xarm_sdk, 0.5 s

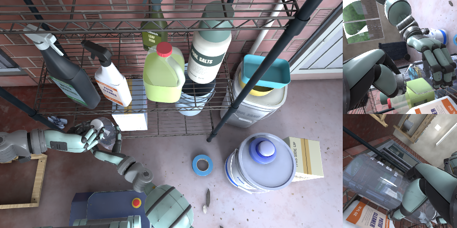R 498 -28 91, 99 17 0, -17 99 0, 63, tips 16 3 125, 21 80 125, 5 80 125, -13 82 122. L 481 -28 190, 74 -47 -49, 53 85 -2, 13, tips 14 -30 124, 14 -71 125, 6 -45 63, -10 -43 56. Camera 261 -227 793, 38 -6 -92, -6 -100 4
right.set_servo_cartesian([498.4, -28.3, 91.5, 39.1, 89.8, 48.6])
right.set_gripper_position(554)
right.move_thumb(15.6, 2.5, 124.9)
right.move_index(21.3, 79.8, 125.3)
right.move_middle(4.7, 80.5, 125.3)
right.move_ring(-13.0, 81.7, 121.7)
left.set_servo_cartesian([480.6, -27.7, 189.6, -178.1, 60.6, 149.8])
left.set_gripper_position(118)
left.move_thumb(13.6, -29.7, 124.0)
left.move_index(14.3, -71.4, 125.0)
left.move_middle(6.3, -44.6, 62.5)
left.move_ring(-10.4, -43.3, 55.9)

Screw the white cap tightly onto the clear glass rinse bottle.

right.set_servo_cartesian([498.2, -27.5, 92.6, 143.9, 89.8, 153.5])
right.set_gripper_position(424)
right.move_thumb(12.7, 39.8, 121.1)
right.move_index(20.7, 56.1, 120.1)
right.move_middle(4.7, 68.9, 123.2)
right.move_ring(-13.0, 73.5, 120.8)
left.set_servo_cartesian([481.1, -24.9, 186.7, -179.3, 67.6, 136.1])
left.set_gripper_position(0)
left.move_thumb(16.1, -50.5, 117.1)
left.move_index(17.5, -50.7, 119.4)
left.move_middle(6.3, -44.6, 62.4)
left.move_ring(-10.4, -43.4, 55.9)
